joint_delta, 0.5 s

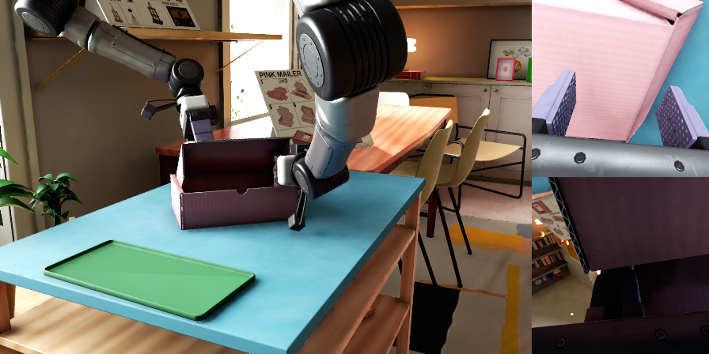R joints -28 29 -14 90 -7 27 25, 311 -280 103, 87 45 -17, -46 89 2, 2. L joints 55 7 -106 74 101 -55 -5, 342 -85 129, -48 -36 -80, 72 36 -60, 80. Torso joints 553. Base. Camera -698 -441 341, 95 20 -25, 20 -98 0

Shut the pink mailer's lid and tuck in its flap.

R499501500500501501502498 L437368545227593379346500
